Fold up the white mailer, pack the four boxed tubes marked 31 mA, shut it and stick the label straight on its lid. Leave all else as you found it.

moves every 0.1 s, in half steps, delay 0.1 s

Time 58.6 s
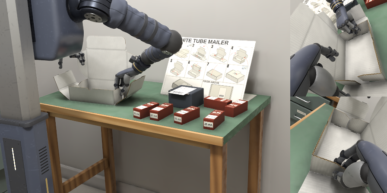C517 R468630702475595483417488555000t514540624i523551624m501553626r490543556l478542550e524562630 L409600733514599499401514510096t517511623i521396625m506400625r490460566l479461559e317570693

Lm500495500
hold
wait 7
L487504509t500487501i500506500m500508500
L473506514t500483501i500509500m500512500
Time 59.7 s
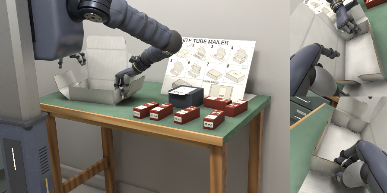C517 R468630702475595483417488555000t514540624i523551624m501553626r490543556l478542550e524562630 L409600733514599499401514510096t515512623i523398626m506394625r490460566l479461559e316570693

L465508518i500509500m500512500
L465510518t499488500i500509499m500512500
L463510520500496496500t499485500i500510500m500512500
L461512520500490494500t500485500i500510500m500512500
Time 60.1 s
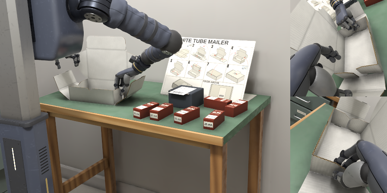C517 R468630702475595483417488555000t514540624i523551624m501553626r490543556l478542550e524562630 L402601736514599499401514510071t515494624i523409626m506408625r490460566l479461559e313568692

L459518521501484492500t500488500i500511500m500512500
L459522521501478488500t500491500i500511500m500512500
L461526520503476486500t500492500i500512500m500512500
L463530518503478486500t500491500i500513500m500512500
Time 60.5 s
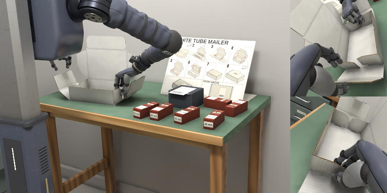C517 R468630702475595483417488555000t514540624i523551624m501553626r490543556l478542550e524562630 L392605740522598502402522497037t515477624i523425626m506426625r490460566l479461559e304567683

L465532518503478486500t501497499i500503499m500503499
L467532518501476488500t502484496i499509498m500508497r500500498l500500498
L469536516501476488500t500499500i500502500m500502500r500499500l500500501
L469538516503478486500t501487496i499509498m500508498r500500499l500500499
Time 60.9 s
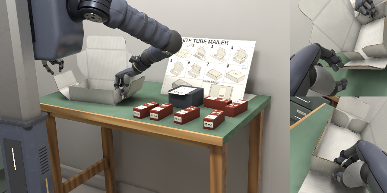C517 R468630702475595483417488555000t514540624i523551624m501553626r490543556l478542550e524562630 L385610743530595508406531483021t516469623i523434625m506433624r490460566l479461559e301568676

L475540514503478486500t499505502i501500501m500500502r500500501l500500501
L481542511503478488500t500495499i500503499m500503499r500500499l501500500
L494542504503476488500t501486495i499507498m500507497r500500497l501499498
L502542498501478488500t499505502i500498501m500499501r500500501l500500501
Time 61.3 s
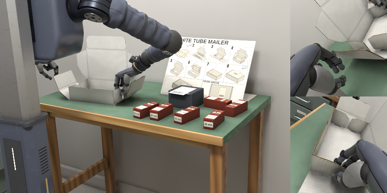C517 R468630702475595483417488555000t514540624i523551624m501553626r490543556l478542550e524562630 L379620746538591516415541467009t516463623i523440624m506439624r490460565l479461559e303577663

L510536497501486492500t499510503l500500501
L512532499i501494502r500500502
L508520501
L504508502t500502500
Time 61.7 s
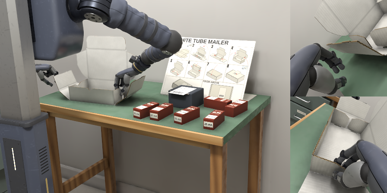C517 R468630702475595483417488555000t514540624i523551624m501553626r490543556l478542550e524562630 L381626745541589520421546460016t515468624i523437626m506437625r490460566l479461559e306581659

hold
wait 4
L502500502
hold
hold
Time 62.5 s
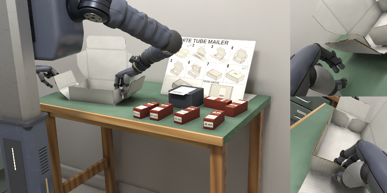C517 R468630702475595483417488555000t514540624i523551624m501553626r490543556l478542550e524562630 L381626745541589520421546460018t515470624i523437626m506437626r490460566l479461559e306581659

hold
L525482486502504498500
L550464471503510492500
L566462464505520486500
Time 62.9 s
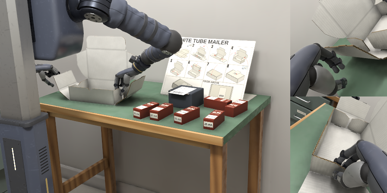C517 R468630702475595483417488555000t514540624i523551624m501553626r490543556l478542550e524562630 L386622742544588520420548463018t515470624i523437626m506437626r490460566l479461559e306581659

L572470467507530480500
L574480469505540478500
L570490472503548478500
L562502476501550480500
